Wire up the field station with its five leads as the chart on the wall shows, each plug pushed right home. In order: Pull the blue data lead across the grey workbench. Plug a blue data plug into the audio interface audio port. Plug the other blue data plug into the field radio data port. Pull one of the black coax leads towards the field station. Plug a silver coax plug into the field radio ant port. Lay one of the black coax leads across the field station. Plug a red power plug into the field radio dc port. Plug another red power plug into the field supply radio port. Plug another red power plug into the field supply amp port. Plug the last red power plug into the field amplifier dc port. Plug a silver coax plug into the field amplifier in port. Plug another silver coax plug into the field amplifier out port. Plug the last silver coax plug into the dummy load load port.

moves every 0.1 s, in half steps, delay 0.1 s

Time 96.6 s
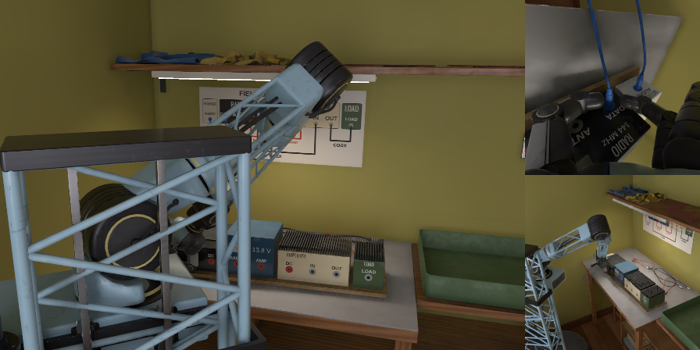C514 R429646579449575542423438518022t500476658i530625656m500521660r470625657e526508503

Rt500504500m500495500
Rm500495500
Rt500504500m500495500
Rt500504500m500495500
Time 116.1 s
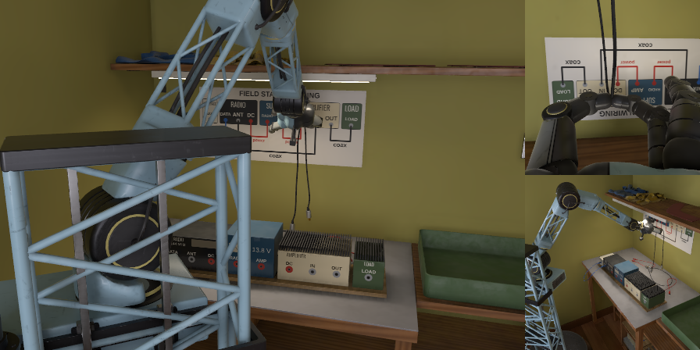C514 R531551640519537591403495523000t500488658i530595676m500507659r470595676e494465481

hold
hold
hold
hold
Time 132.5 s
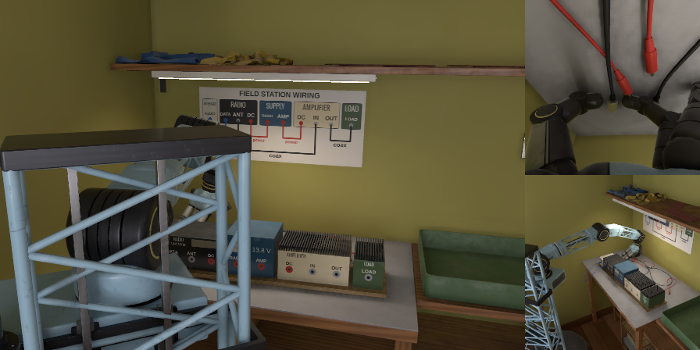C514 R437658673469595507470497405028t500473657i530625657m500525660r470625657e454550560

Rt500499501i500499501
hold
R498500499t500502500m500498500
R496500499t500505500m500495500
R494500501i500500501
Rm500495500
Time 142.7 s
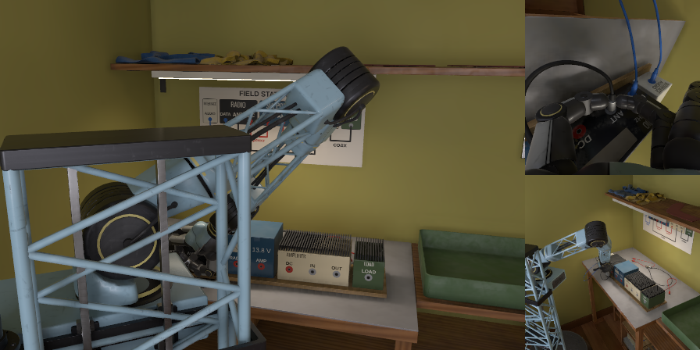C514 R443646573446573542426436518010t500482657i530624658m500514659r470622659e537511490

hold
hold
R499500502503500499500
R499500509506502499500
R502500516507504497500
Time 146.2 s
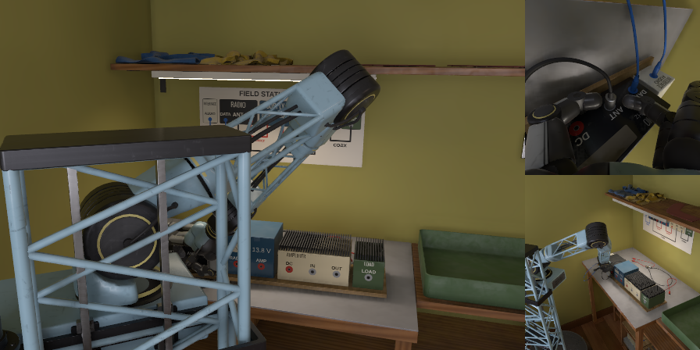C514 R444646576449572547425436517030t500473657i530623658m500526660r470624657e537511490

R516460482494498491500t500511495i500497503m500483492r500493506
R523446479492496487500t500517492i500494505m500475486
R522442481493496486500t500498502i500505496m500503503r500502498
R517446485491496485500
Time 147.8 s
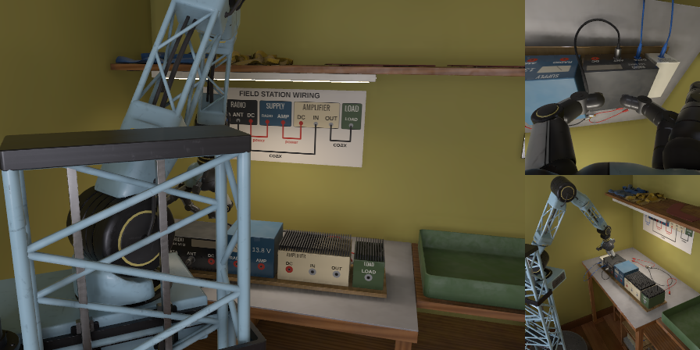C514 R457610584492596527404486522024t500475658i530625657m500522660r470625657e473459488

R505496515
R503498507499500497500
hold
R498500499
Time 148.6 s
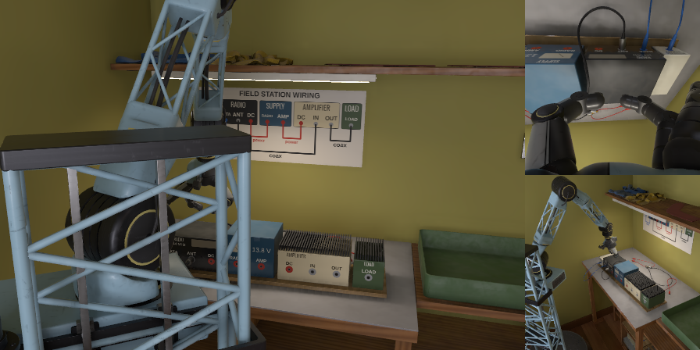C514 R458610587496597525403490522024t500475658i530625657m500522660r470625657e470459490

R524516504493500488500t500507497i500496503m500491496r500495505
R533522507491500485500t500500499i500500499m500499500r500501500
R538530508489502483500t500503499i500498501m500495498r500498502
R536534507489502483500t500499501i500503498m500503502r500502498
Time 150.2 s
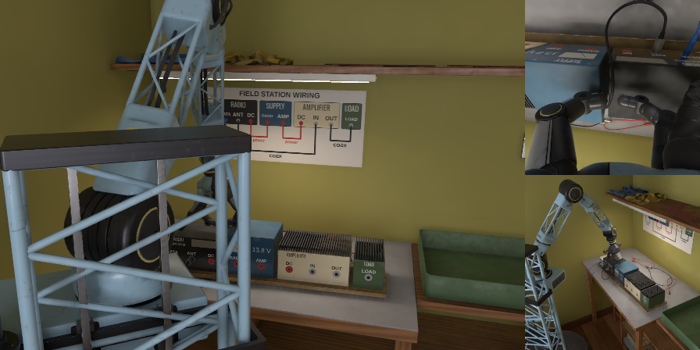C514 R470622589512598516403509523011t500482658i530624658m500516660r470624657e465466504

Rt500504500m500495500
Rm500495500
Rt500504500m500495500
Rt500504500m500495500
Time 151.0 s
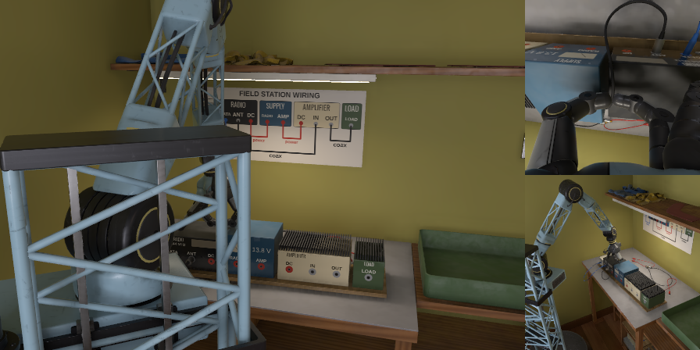C514 R470622589512598516403509523000t500486660i530624658m500510662r470625657e465466504

Rt500524481i500492507m500464469r500493506
Rt500523483i500492507m500467472r500492506
Ri500492506r500492506
Ri500492506r500492506
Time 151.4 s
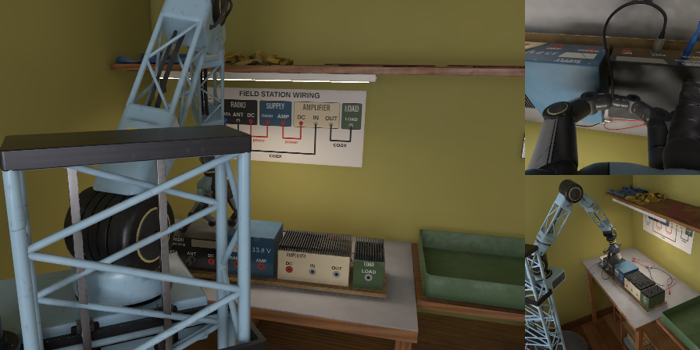C514 R470622589512598516403509523000t500489657i530615665m500506658r470615665e465466504

Ri500493505r500492505
R500498500i500493504r500492505
R500496500i500497502r500492505
R501496498t500521485i500496502m500469475r500492505
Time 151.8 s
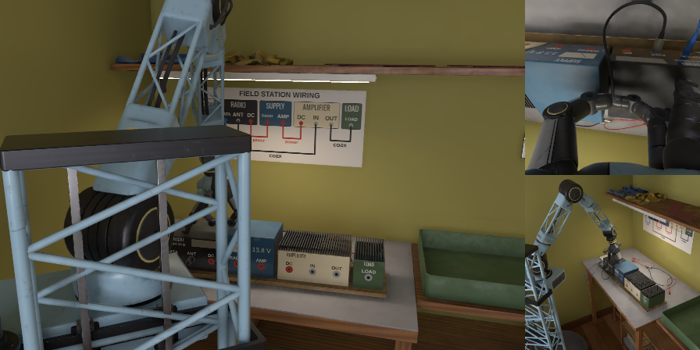C514 R470622589512598516403508523000t500489657i530607670m500506659r470605671e465465504

Rt500518488i500492504m500473480r500492505
Rt500515490i500493504m500477484r500492504
Rt500513492i500493504m500479487r500496502
R500500500t500512493i500493503m500482488r500499500
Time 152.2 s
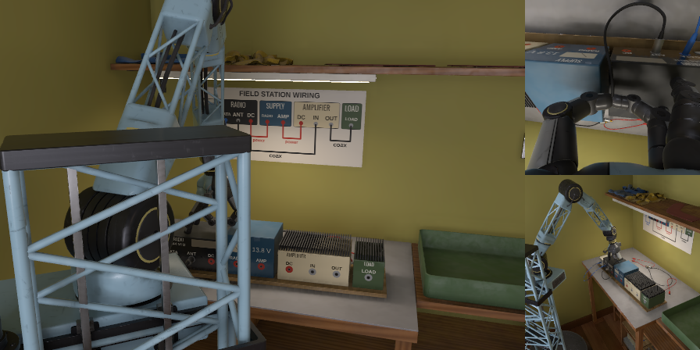C514 R470621589512598516403508523000t500489657i530603673m500506659r470597676e465465503

Rt500511494i500496502m500483490r500499500
R497490501t500513491i500497501m500480486
R492478502500500500500t500516490i500496502m500476483
R482456505502500504500t500517488m500475481r500499500
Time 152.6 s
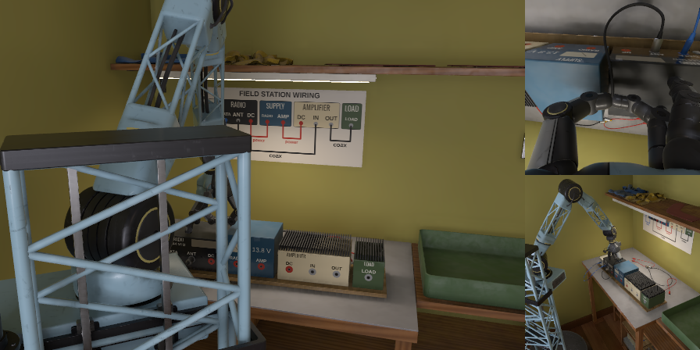C514 R469619589512598516403508523000t500489658i530598675m500506660r470595676e465464502

R474438507503500507500t500514491i500495502m500479485r500497501
R465426510505500508500t500511493m500483489
R452428514506500506500t500513491m500479486r500499500
R442436519504500505500t500516490m500476483r500501500
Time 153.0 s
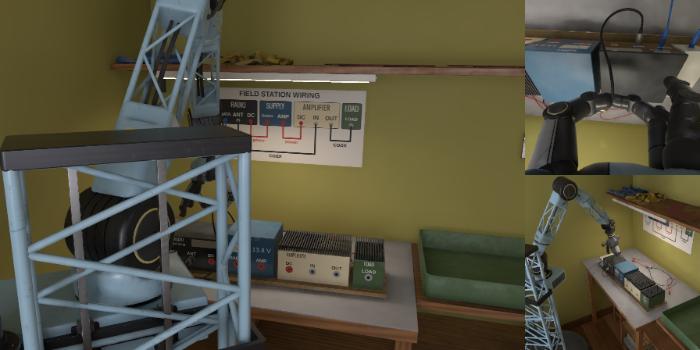C514 R463606591508598519403503523000t500489658i530594677m500506660r470593677e464460495

R432444520502500504500r500501500
R425456523503500502500t500512492i500498501m500481487r500498501
R419466526t500511493i500499500m500483489r500498500
R414478525503500499500t500512492m500481487r500500499
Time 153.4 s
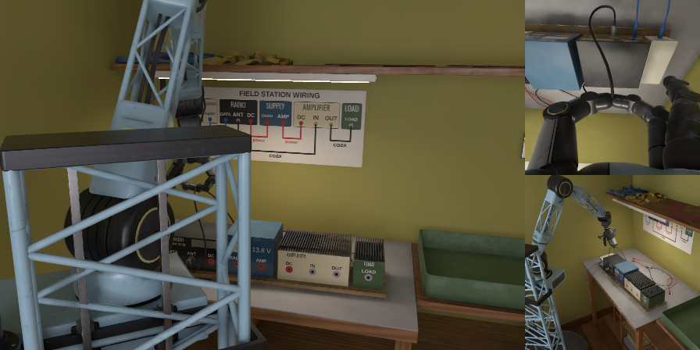C514 R448595596506597522403501523000t500489658i530593677m500506660r470593677e459457491

R414486525t500511493i500501499m500483489r500502499
R415492521t500512492i500502499m500481487
R419496521502500501500t500515490m500478484
R429502518t500512492i500500501m500482488r500499501
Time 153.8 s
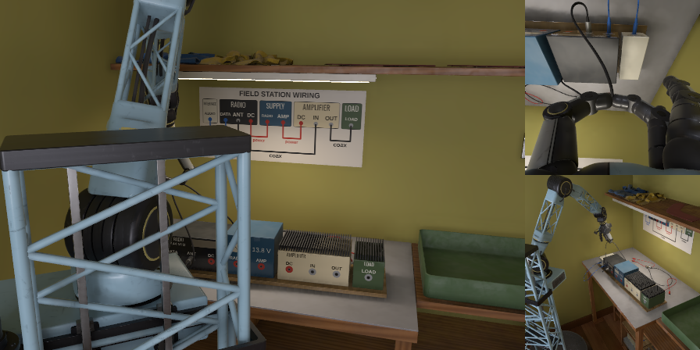C514 R427593602506597523403501524000t500489658i530593676m500506660r470594676e450458496

R444504513t500513491m500479486e486510522
R461504508t500516490i500500501m500476483r500501500
R478502505t500518488i500500499m500473480r500501499
Rt500520486m500470476
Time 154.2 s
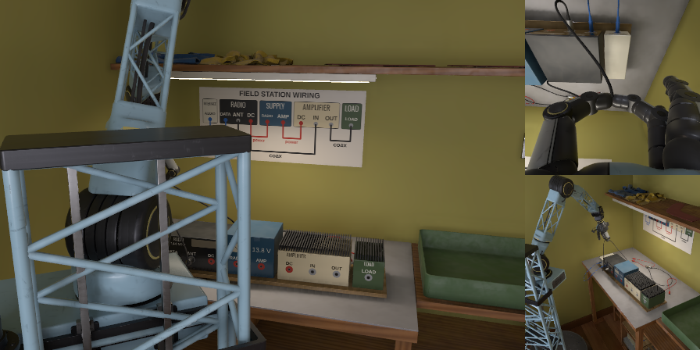C514 R418593604506597523403501524000t500489658i530594677m500506660r470594677e447460499

Rt500522484i500501499m500468473
R500498500t500522483m500466471
hold
Rt500522483
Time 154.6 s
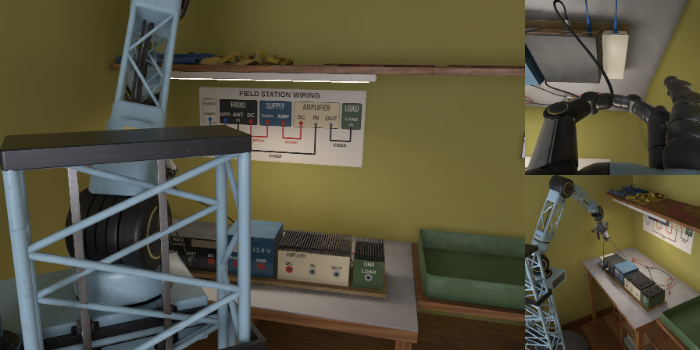C514 R417593605506597523403500524000t500490658i530595676m500506659r470594676e447460500

R500500500
hold
hold
hold
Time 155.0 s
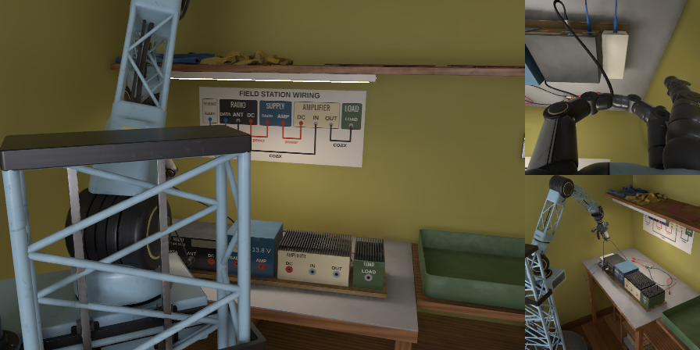C514 R417593605506597523403500524000t500490658i530595676m500506659r470594676e447460500

hold
hold
hold
R500508500498500499500
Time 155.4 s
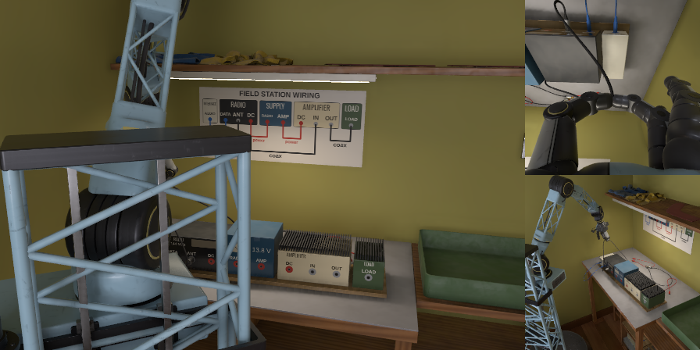C514 R417593605506597523403500524000t500490658i530595676m500506659r470594676e447460500

R502522501
R502542504496500495500
R502558504494500494500
R496570502494498494500
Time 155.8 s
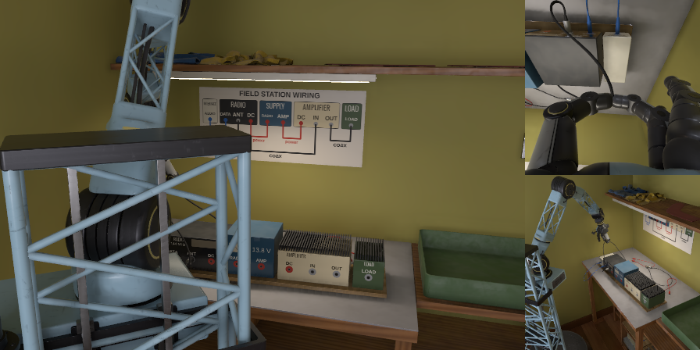C514 R418600605508597521403503523000t500490658i530595676m500506659r470594676e446462503

R497576498494500491500t500520486i500498501m500470476r500498501
R493576493494500491500t500517489i500495502m500474481r500495502
R488574492495500492500t500516489i500497501m500474482r500497502
R489562491497500493500t500518487i500499500m500471478r500500501
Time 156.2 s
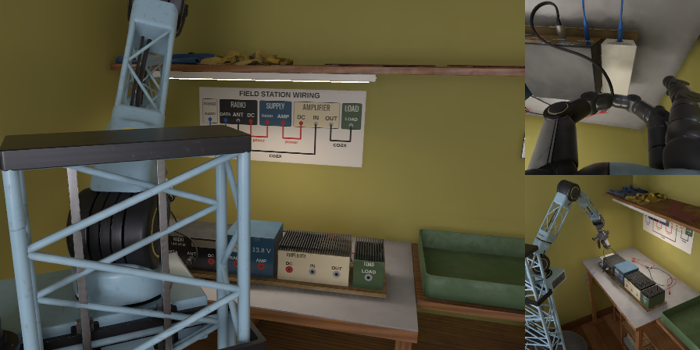C514 R417616604514598516403510523000t500489658i530592677m500506660r470592677e442469514

R489548491496500495500t500516489m500474482r500501500
R491532492m500475482
R496518495499500497500t500513491i500498501m500479486r500498500
R498508496t500511493i500499501m500483489r500499500
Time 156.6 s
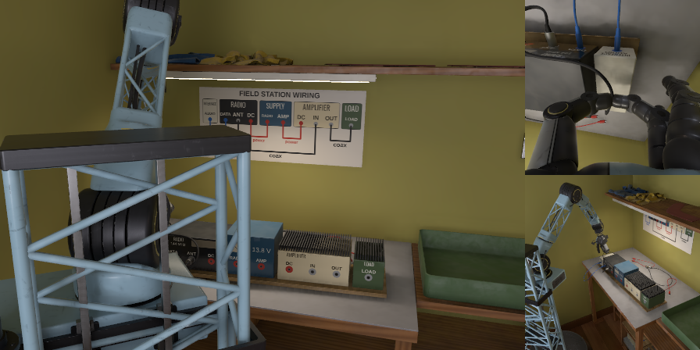C514 R415626603517598514404513523000t500489658i530592677m500506660r470592678e437474520

Ri500501500r500501499
Ri500502499
Ri500502499m500482489r500503499
Ri500502499
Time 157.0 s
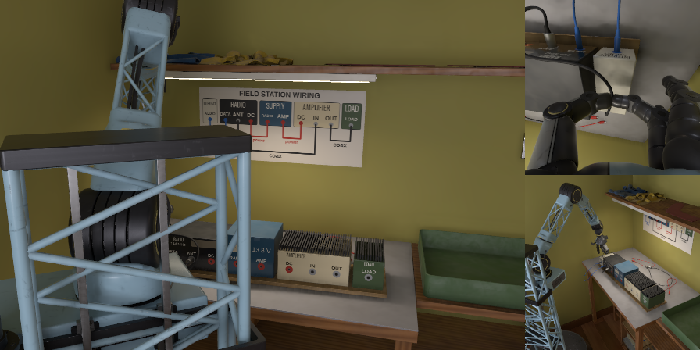C514 R415626602517597514404514522000t500489658i530592677m500507660r470593677e436475521

Rt500511493i500502499m500483489r500502499
Rt500505495i500509496m500490493r500508496
Rt500494499i500520489m500505498r500517491
Rt500487500i500528483m500516500r500523486
Rt500486501m500517501r500521486
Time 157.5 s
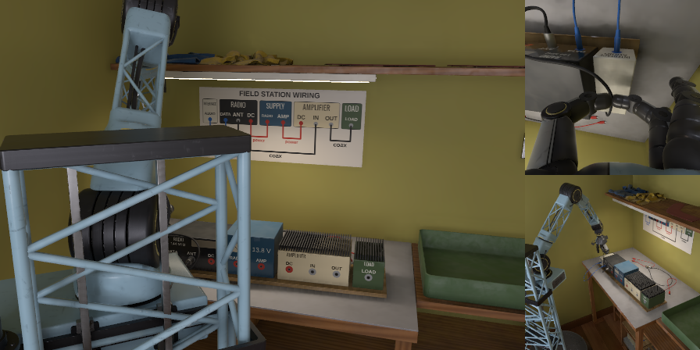C514 R415626602517597514404514522005t500484657i530612667m500512659r470609669e436475521

Rt500488500i500513490m500514501r500514489
Rt500494500m500506500r500509493
Rt500498500m500501500
hold
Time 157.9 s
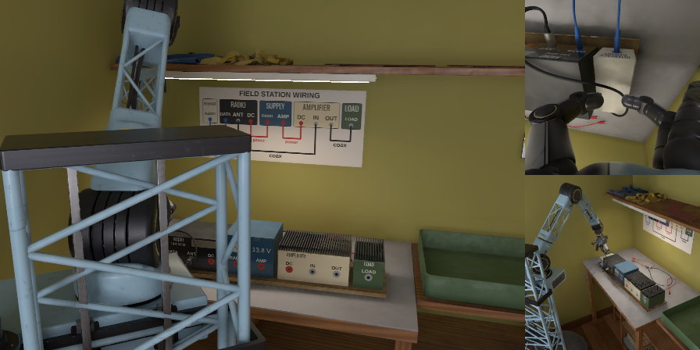C514 R415626602517597514404514522028t500474658i530624658m500525660r470624657e436475521

Rt500501500
R500498500
R500488500
R500478500e514492493
R500474500e514492490
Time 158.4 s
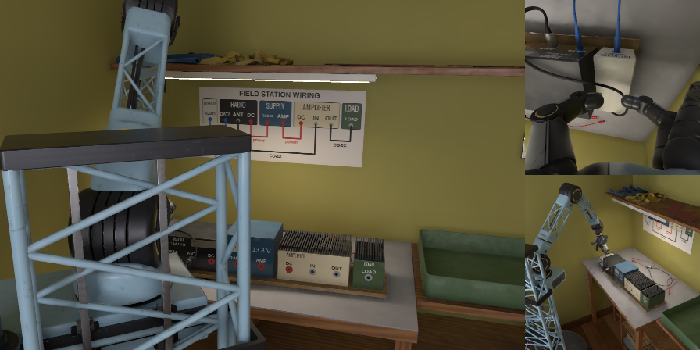C514 R415625602517597514404514523026t500474658i530625657m500524660r470625657e436474520

R500478500e507492490
R500486500e503494492
Re501498498
hold
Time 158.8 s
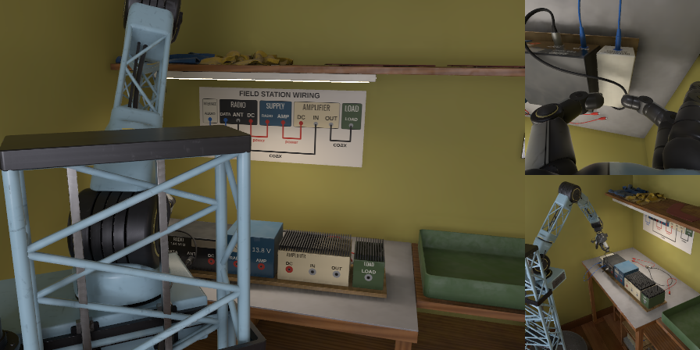C514 R415621602517597514404514523026t500474658i530625657m500524660r470625657e438473518

hold
R501498503500508500500t500498500m500502500
R503498509500520500500t500494500m500505500
R508498520502536501500t500491500m500509500
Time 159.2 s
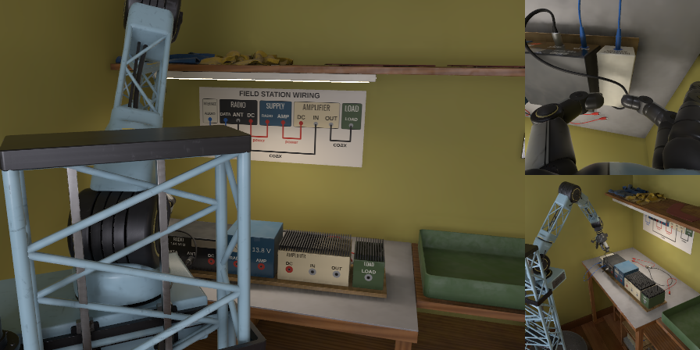C514 R415621603518598513405514527028t500474658i530625657m500525660r470625657e437473519

R512498529502550501500t500489503m500511503
R514496533502560501500t500488508m500512508
R516496537502566501500t500490510m500510510
R516496537503568499500
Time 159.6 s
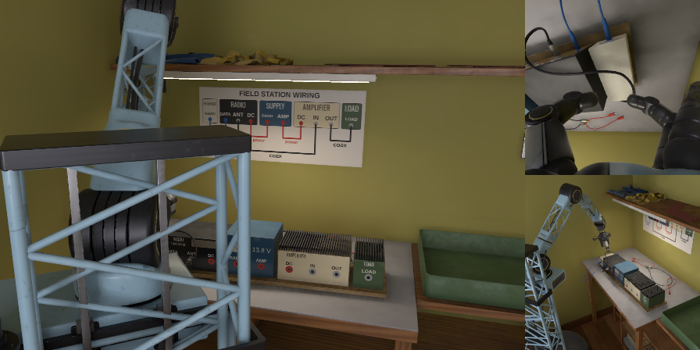C514 R417620608521598508419513557049t500463661i530625657m500536664r470625657e435476522

R516496537503570499500
R516496537503568499500
R518496535503568499500
R516496537503568499500t500501499
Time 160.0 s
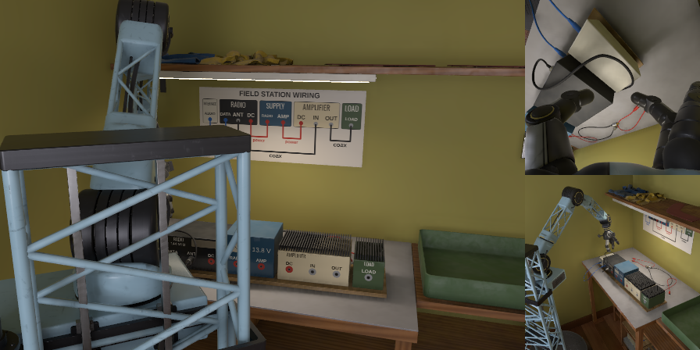C514 R422619617522597497465511593062t500456669i530625657m500542671r470625657e429484529

R516496537501566498500
R518496538502566497500t500500499e495540533
R518496535502568497500
R518496535501568498500t500499500
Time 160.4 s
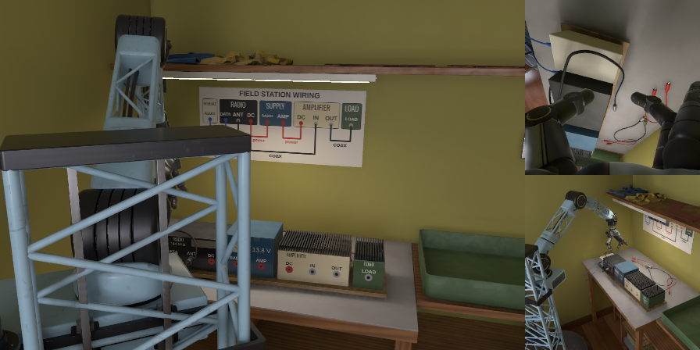C514 R425618624521597489510510599061t500457668i530625657m500542671r470625657e428491535

R518496535501568498500
R516496537499568497500
R516496537499566497500
R518496535499566497500
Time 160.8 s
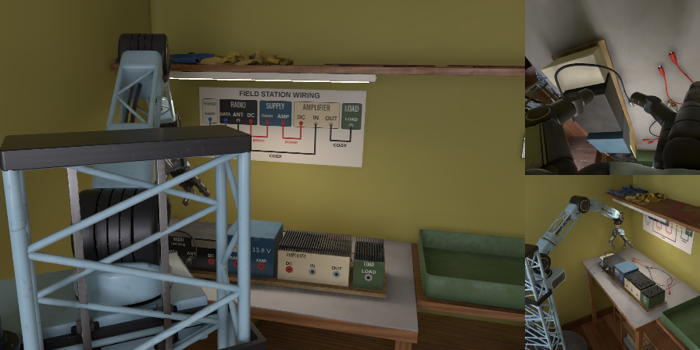C514 R429617632514597480559508580062t500456668i530625657m500542671r470625657e428500542

R519496534499568497500
R518496535499568497500
R518496535499568497500
R518496535498568499500
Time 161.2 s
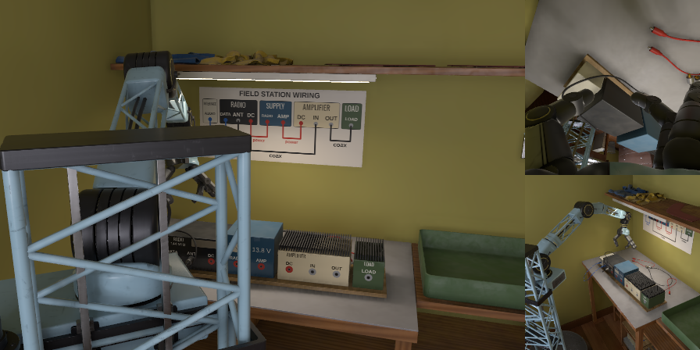C514 R432616639505597475591506540062t500456668i530625657m500542671r470625657e430511548

R518496535498568499500
R519496536498568499500
R518496535498568499500
R519496534497568501500
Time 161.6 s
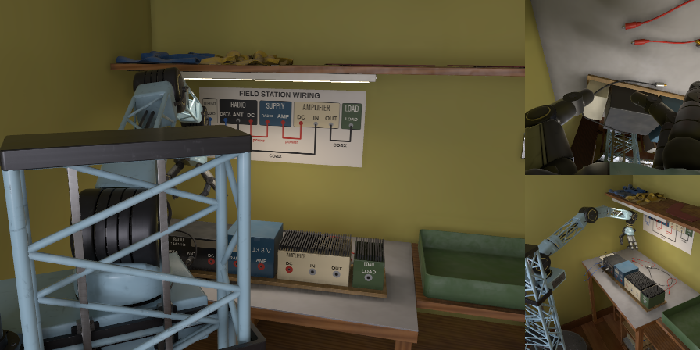C514 R435615647493596474599505489062t500456668i530625657m500542671r470625657e434521553

R516496534497568501500
R515496536497568501500
R516498537497568501500
R516508537497568501500
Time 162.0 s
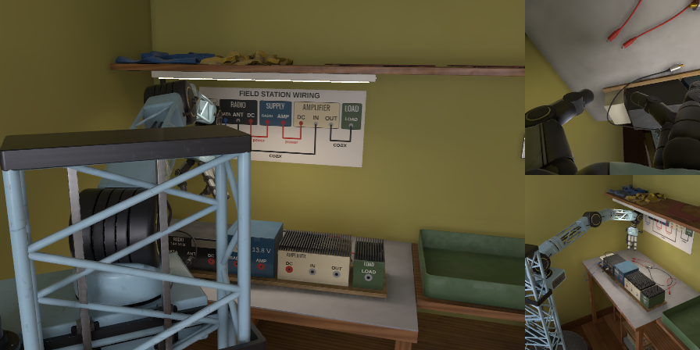C514 R439614655481596479580503441062t500456668i530625657m500542671r470625657e440529556

R516524537497566501500
R516550537499558502500
R516576534499550502500
R514598533499542502500
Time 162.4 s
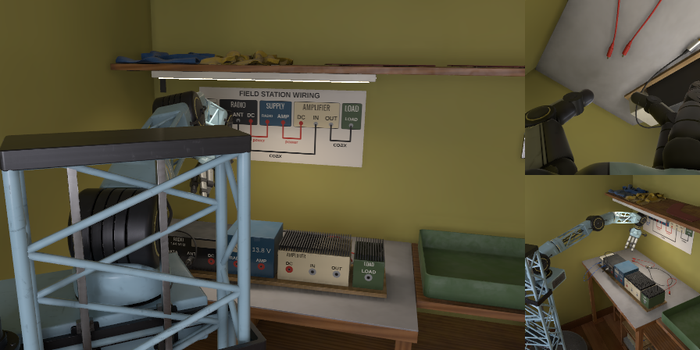C514 R442620663473596489543501410062t500456668i530625657m500542671r470625657e445536558

R514604530499534502500
R512594525502528501500
R508576520502522501500
R504548512502514501500
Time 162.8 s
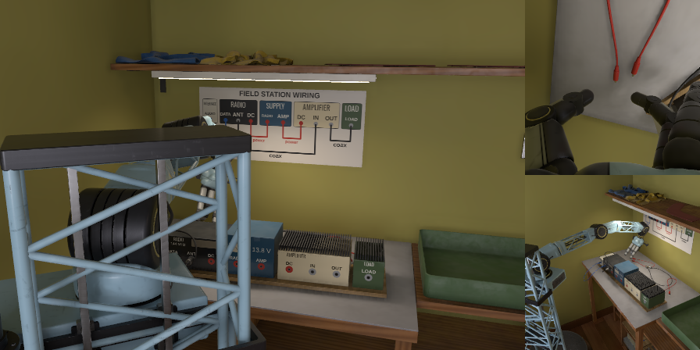C514 R445642670470595496514500401062t500456668i530625657m500542671r470625657e449555561

R503532509502508501500
R502512504
R500504500501500498500
hold
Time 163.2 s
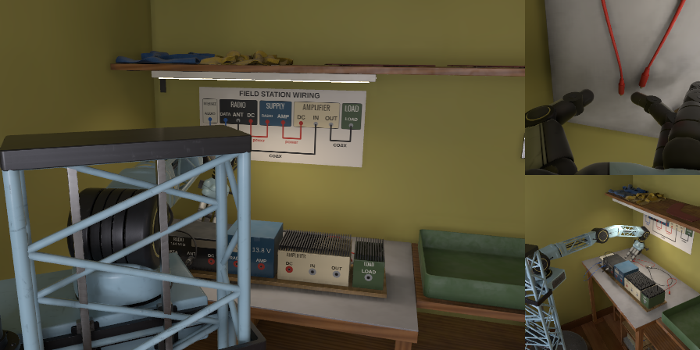C514 R446648672469595498509501400062t500456668i530625657m500542671r470625657e450559561

hold
hold
R498504503500496500500
R497508505502492501500
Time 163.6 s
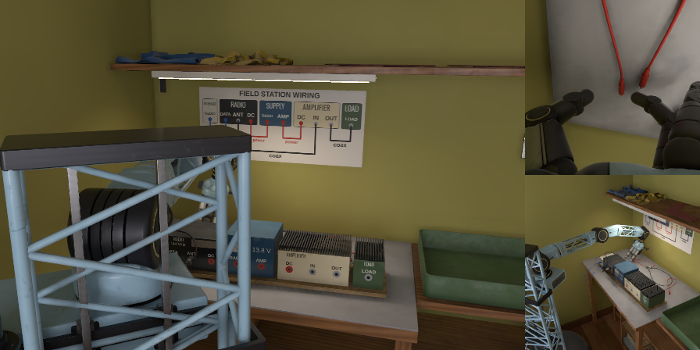C514 R446648672470595498509501400062t500456668i530625657m500542671r470625657e450560561

R499512504501492503500
R500510500
R501512498500498500500
R497508501
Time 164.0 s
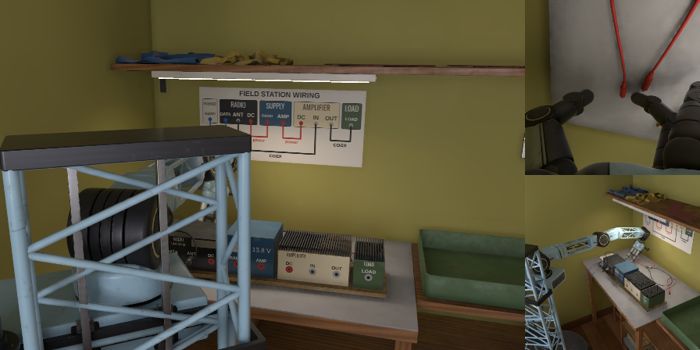C514 R446651673469595497514501401062t500456668i530625657m500542671r470625657e451567562

R500512500
R500512500
R500512500
R500510500
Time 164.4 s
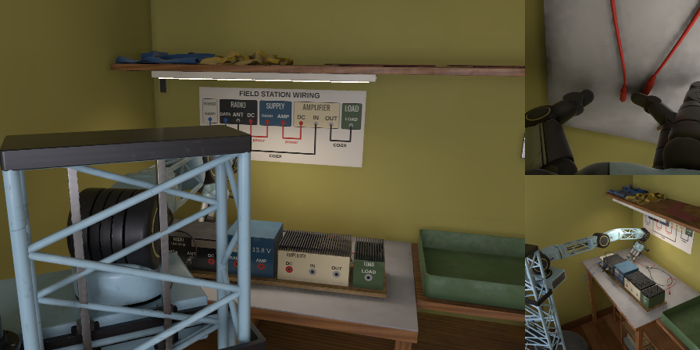C514 R445653673469595497514501401062t500456668i530625657m500542671r470625657e452570562

R501512498
R500510500
R500512500
R500500500
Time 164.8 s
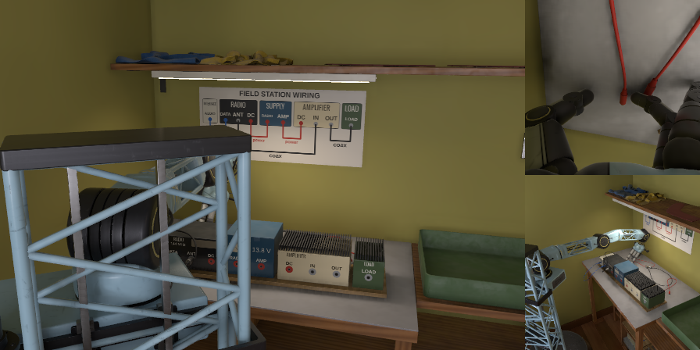C514 R446655672469595497514501401062t500456668i530625657m500542670r470625657e452571562

R500500500
hold
hold
hold
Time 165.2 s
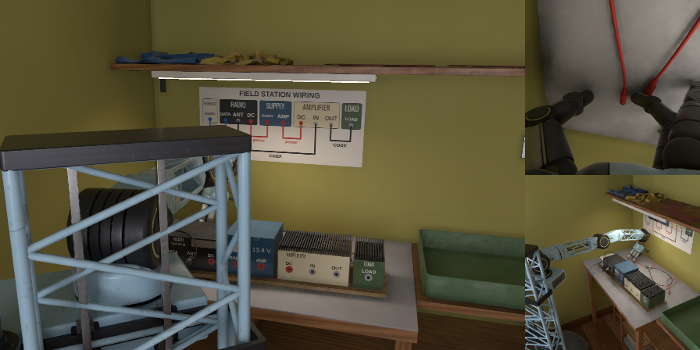C514 R445655672469595497514501401062t500456668i530625657m500542670r470625657e452571562

hold
R501500496
R502500487t500500501
R501500477m500500501
R503500473
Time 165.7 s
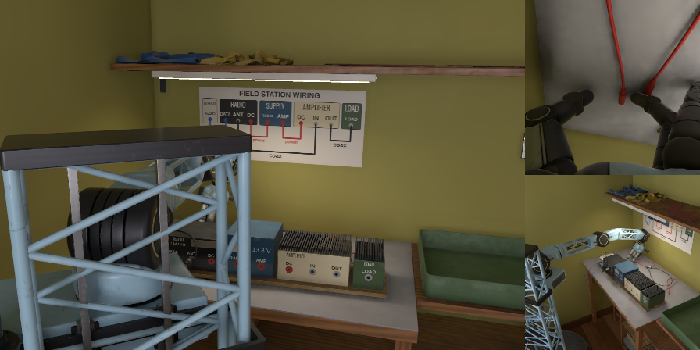C514 R446655671469595497514501401061t500456668i530625657m500541670r470625657e450564562

R504500476m500501501
R503502481
hold
Rt500501499m500503500
